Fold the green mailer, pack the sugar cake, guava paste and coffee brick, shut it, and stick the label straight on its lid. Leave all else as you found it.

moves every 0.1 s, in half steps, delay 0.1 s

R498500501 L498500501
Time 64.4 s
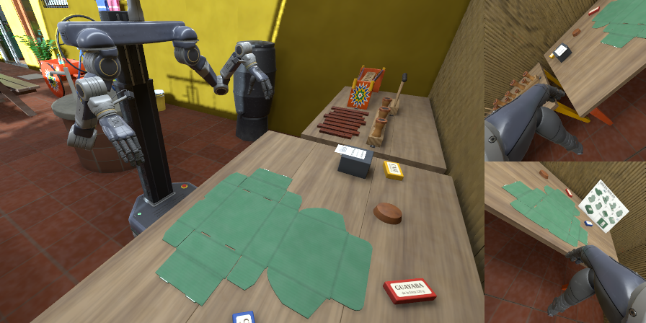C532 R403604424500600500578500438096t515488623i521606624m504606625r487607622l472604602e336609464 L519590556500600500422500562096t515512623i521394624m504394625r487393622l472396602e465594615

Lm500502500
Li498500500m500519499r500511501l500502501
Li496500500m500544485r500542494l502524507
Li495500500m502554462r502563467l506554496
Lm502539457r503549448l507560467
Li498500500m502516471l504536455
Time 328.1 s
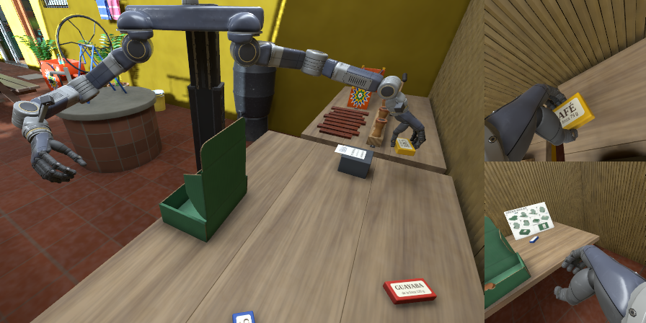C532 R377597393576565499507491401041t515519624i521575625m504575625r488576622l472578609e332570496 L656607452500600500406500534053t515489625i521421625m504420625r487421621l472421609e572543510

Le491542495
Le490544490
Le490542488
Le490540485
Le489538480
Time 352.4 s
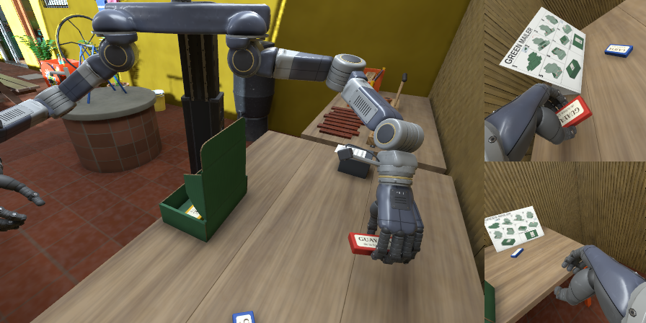C532 R376597349576565498505491401041t515519624i521575625m504575625r488576622l472578609e333569454 L568606335501600500521500598040t515483624i521428625m504428625r488429622l473416609e575537436

L402492531501528502500
L409492528501526502500
L422494522500522500500
L456498515500514500500
L485498507
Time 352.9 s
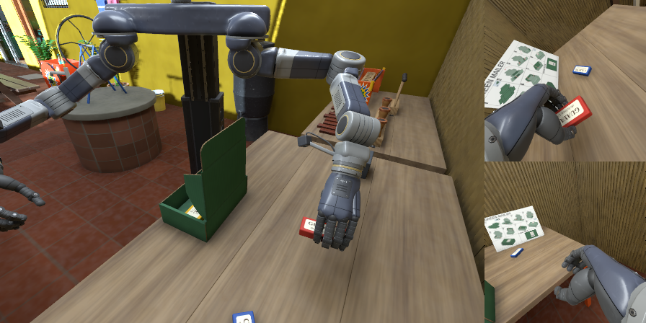C532 R376597349576565498505491401041t515519624i521575625m504575625r488576622l472578609e333570454 L542604343501600500544500590040t515483624i521428625m504428625r488429622l473416609e575536438

hold
hold
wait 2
B500499502
B499496507
B498492515
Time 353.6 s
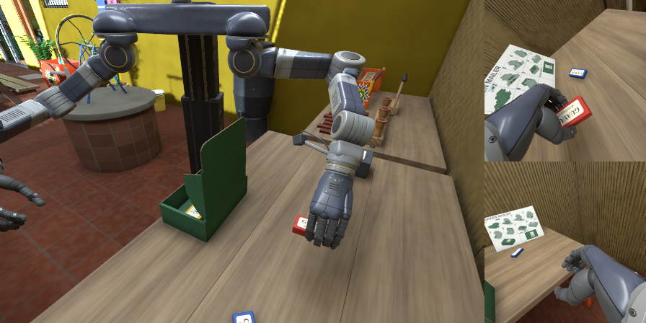C532 R377597349576565498505491401041t515519624i521575625m504575625r488576622l472578609e333570453 L540604343500600500546500589040t515483624i521428625m504428625r488429622l473416609e575536438

B498488524
B497485532
B496481539
B496477546
B495474553
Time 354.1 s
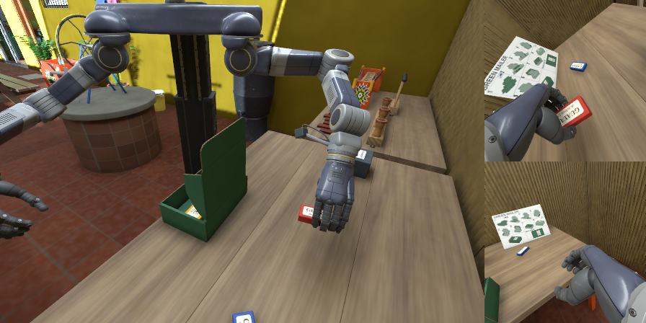C532 R383597344575565506516491402041t515519624i521575625m504575625r488576622l472578609e329570444 L546604355500600500537500593040t515483624i521428625m504428625r488429622l473416609e571536453

B495471559
B495469564
B494466568
B494464572
B494463576
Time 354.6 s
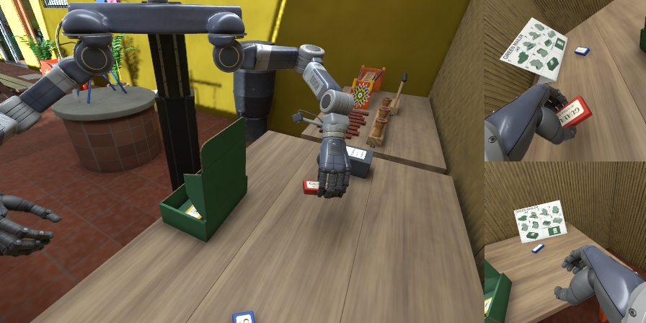C532 R399597336572565523538491408041t515519624i521575625m504575625r488576622l472578609e323570420 L555604385500600500514500599040t515483624i521428625m504428625r488429622l473416609e556536486

B494462578
B494460579
B494460580
B494460581
B494461580
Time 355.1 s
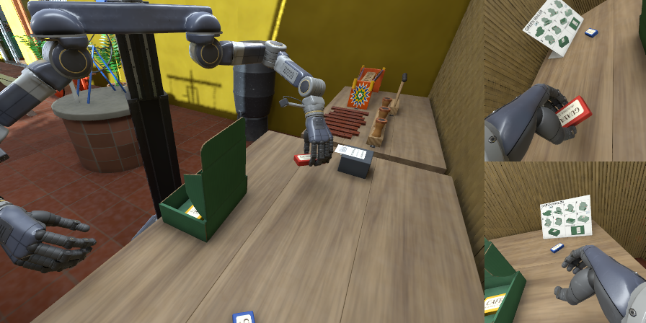C532 R421597331562565544564491424041t515519624i521575625m504575625r488576622l472578609e324570388 L555604425500600500484500599040t515483624i521428625m504428625r488429622l473416609e526536521

B494462577
B494463574
B495464572
B495467568
B495469562
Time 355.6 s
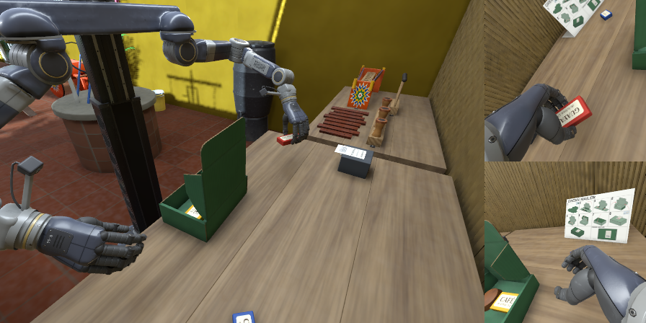C532 R444597333546565560584491446041t515519624i521575625m504575625r488576622l472578609e334570359 L544604462500600500455500589040t515483624i521428625m504428625r488429622l473416609e488536546

B495472557
B495475551
B496478544
B497482537
B497486530
